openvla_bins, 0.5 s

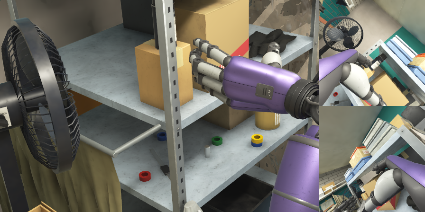R 468 -355 1548, -69 41 -59, -69 -63 37, 168, tips 26 -18 216, 37 182 218, 7 183 219, -22 184 213, -49 181 180. L 201 -151 1341, -9 -48 87, 99 0 10, 168, tips 26 18 216, 37 -182 218, 7 -183 219, -22 -184 213, -49 -181 180. Camera 1040, -8 -88 -47

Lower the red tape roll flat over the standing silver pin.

128 128 128 128 128 128 255 128 128 128 128 128 128 128 128 128 128 128 128 128 128 128 128 128 128 128 128 128 186 128 128 128 120 128 127 131 214 64 131 220 54 139 221 87
